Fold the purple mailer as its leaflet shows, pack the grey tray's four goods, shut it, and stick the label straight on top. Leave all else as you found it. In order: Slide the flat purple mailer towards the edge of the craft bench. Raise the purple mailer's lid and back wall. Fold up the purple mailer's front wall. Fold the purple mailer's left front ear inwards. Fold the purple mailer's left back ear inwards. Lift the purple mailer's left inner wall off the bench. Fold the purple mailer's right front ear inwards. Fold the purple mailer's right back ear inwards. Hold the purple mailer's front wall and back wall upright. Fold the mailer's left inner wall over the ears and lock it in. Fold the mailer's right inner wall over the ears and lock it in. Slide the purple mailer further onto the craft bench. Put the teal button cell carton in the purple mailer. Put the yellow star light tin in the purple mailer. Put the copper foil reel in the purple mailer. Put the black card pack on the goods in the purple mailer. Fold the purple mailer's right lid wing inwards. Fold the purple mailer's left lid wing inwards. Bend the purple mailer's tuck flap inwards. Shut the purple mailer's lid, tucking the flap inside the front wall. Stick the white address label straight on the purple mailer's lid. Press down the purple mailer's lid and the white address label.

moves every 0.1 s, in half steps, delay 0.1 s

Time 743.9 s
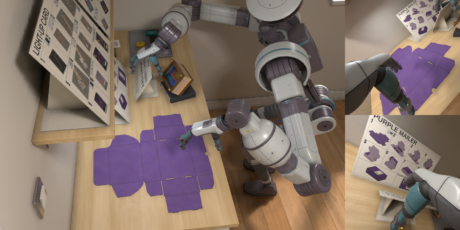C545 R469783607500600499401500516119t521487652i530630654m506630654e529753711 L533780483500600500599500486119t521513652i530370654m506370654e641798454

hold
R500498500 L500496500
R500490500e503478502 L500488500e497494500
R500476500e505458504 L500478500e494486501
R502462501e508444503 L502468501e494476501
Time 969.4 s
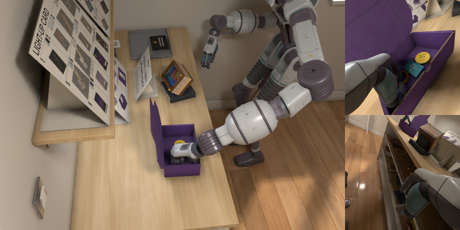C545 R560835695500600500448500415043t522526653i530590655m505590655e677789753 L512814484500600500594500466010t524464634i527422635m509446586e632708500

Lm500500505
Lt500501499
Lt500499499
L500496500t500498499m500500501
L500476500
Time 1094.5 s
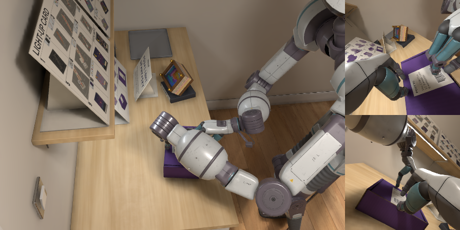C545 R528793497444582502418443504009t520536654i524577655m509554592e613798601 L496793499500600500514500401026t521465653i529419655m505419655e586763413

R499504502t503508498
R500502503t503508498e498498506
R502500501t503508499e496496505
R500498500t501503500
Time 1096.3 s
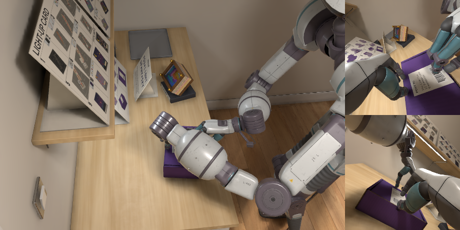C545 R529792497443582503418443504005t522540653i524577655m509554592e613798601 L496793499500600500514500401026t521465653i530419654m505419655e586763413

R494506501
R493504500
R493504500
R493506500
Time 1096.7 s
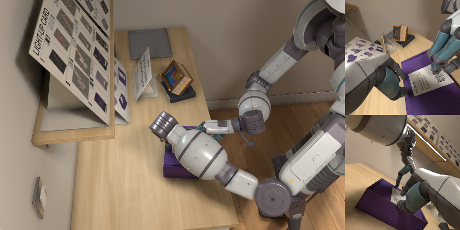C545 R529793497443582503418443504006t522539653i524577655m509554592e614798601 L496793499500600500514500401026t521465653i530419654m505419655e586763413

R492506501
R490506500 Lt500501501
Li501492502
R492506501 L502518501
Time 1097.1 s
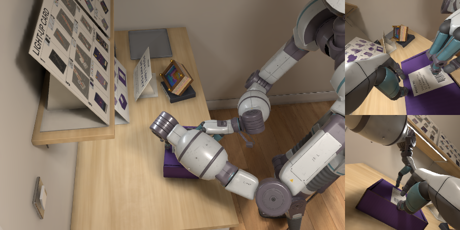C545 R528793497443582502418443504007t521538653i524577655m509554592e613798601 L496793499500600499514499401025t521465653i530419655m505419655e586763413

Lt500501500
hold
R492506501t501502500
R490504503
R489504502 Lt500502500
R489504502
R489504502t502504499
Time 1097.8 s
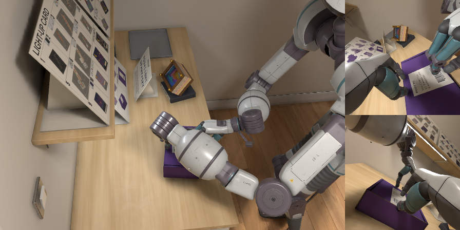C545 R528792497443582502418443504008t521537654i524577655m509554592e613798601 L496793499500600500514500401026t521465653i530419655m505419655e586763413

R486504502t502505499
hold
Rt502507499
R489506502t502509498 Lt501500500
Rt502510498
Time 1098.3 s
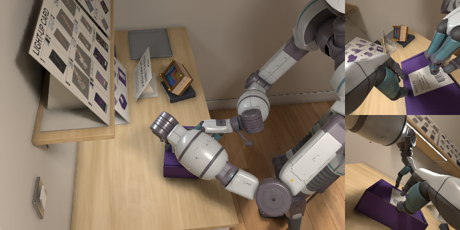C545 R528792497444583502417444504010t521535654i524577655m509554592e613798601 L496793499500600500514500401027t521466653i530419655m505419655e586763413

hold
Rt500504499
Rt499497501 Lt500499500
R503488502t498492501i499503500 L502514501
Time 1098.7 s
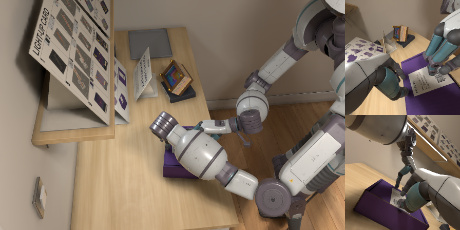C545 R526793497443582503418443504001t523544652i524577655m509554592e612797601 L496793499500600500514500401027t522466653i530419655m505419655e586763413

R511466505t499489501i499507500 L502508501
R511452525t500488500i499510500 L507502500t499499500
R503450557500498497500t500488500i499511500e492482549 L514496501i501493501
R492458586501496496500t500488500i499511500e493470581 L522494501
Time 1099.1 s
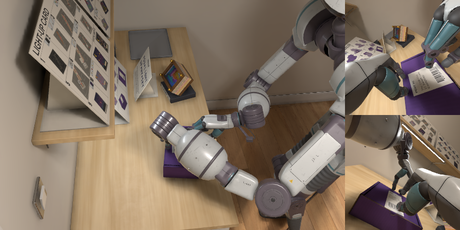C545 R528786501443582503418443504017t522532653i523585655m509554592e612797601 L497792499500600499514499401028t521465653i530414656m505419655e586763412

R485464598499494494500t500488500i499511500e495462598 L529494501i500501500
R483472601500494493500i499508500e505458602 L534498498500502500500i499506499
R481472600500494493500t500495500e506452604 L535502496i499507499
R481472597502496494500e509444603 L528504496500502500500
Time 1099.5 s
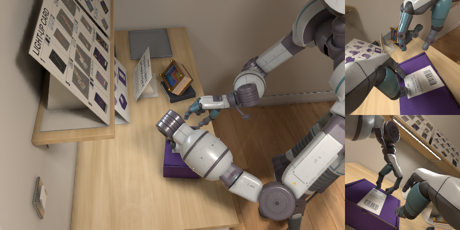C545 R525778521446584500416446500036t522519653i522597655m509554592e612790620 L503791499500600499513499401027t521465653i530415656m505419655e589764409

R482476596502496494500e512440603 L521510498
R483478584501496496500e512446588 L513510499
R490486562e512458565 L509514501
R494492535500498497500e507474538
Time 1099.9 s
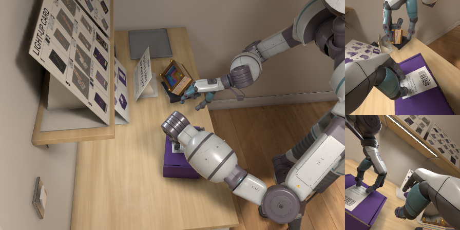C545 R522773539449586499414449497038t521518653i521598655m509554592e614778640 L507793498500600499512499401026t521465653i530419655m505419655e592764407

R497494515
L501506498
L501506498
hold
L501508498m501499500
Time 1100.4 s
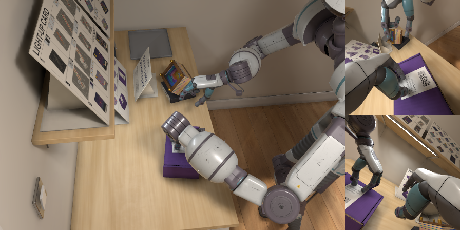C545 R521772542450587498413450497038t521518653i521598655m509554592e615775645 L507793499500600499512499401025t521465653i530419655m505419654e593765407

L501510498i500499500
L501512498i500499499
hold
L508510499
L520510497t501501500
L530510497i500500501
